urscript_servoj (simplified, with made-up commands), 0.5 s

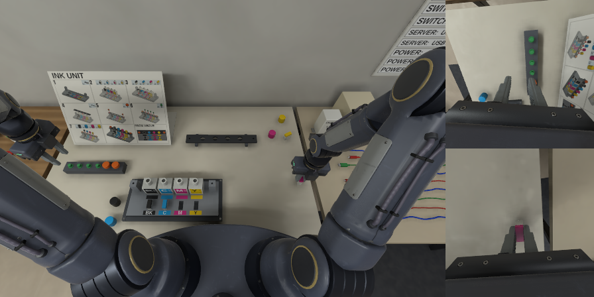R joints 1 35 -20 122 -22 20 7, 364 -294 836, 0 0 -100, -7 -100 0, 13. L joints 23 23 -24 89 -6 56 39, 378 526 974, 0 0 -100, 99 -17 0, 32. Torso joints 541. Base. Head 0 57. Camera 43 0 1544, 54 0 -84, 0 -100 0
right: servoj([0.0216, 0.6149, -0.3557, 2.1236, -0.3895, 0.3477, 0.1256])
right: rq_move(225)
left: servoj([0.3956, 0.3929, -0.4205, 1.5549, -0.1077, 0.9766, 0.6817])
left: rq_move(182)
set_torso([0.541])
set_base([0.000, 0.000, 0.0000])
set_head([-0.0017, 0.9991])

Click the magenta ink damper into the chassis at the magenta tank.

right: servoj([-0.3090, 0.4815, -0.3908, 2.2343, -0.3877, 0.4708, 0.3644])
right: rq_move(255)
set_base([0.000, 0.000, -0.0001])
